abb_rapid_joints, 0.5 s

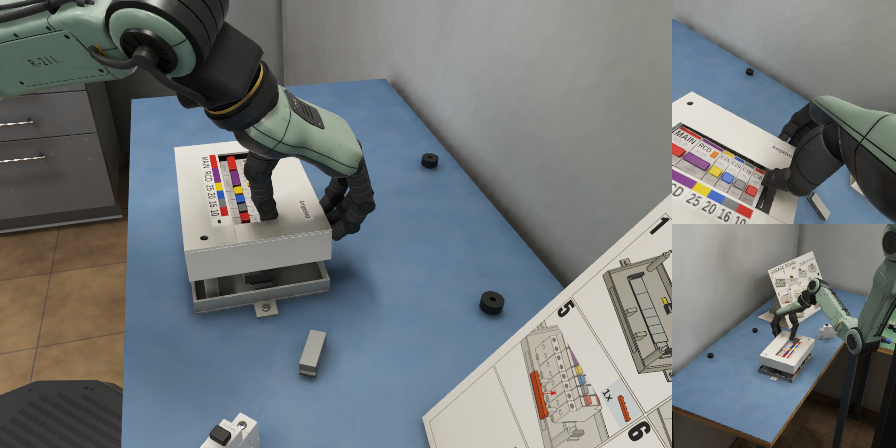R joints 86 10 98 27 -85 -34, 224 -483 94, 7 15 -99, 69 -72 -6, 46, tips 19 22 149, 28 87 150, 5 87 150, -16 87 146. Torso joints 791. Base. Camera -196 -732 451, 71 35 -61, 46 -89 3
MoveAbsJ [86.1,9.6,97.6,26.7,-85.1,-34.1], vmax, fine, tool0;
g_MoveTo 46.1;
Set_thumb [19.1,21.8,148.7];
Set_index [27.6,86.8,150.2];
Set_middle [5.0,87.3,149.7];
Set_ring [-16.4,87.1,145.6];
Set_torso [790.7];
Set_base [0.0,0.0,0.0];

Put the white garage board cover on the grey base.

MoveAbsJ [85.9,9.2,97.3,26.5,-84.1,-33.8], vmax, fine, tool0;
g_MoveTo 30.9;
Set_thumb [20.2,69.9,131.7];
Set_index [26.9,58.3,141.3];
Set_middle [5.5,72.3,144.7];
Set_ring [-16.4,79.9,143.8];
Set_base [0.2,0.0,0.0];
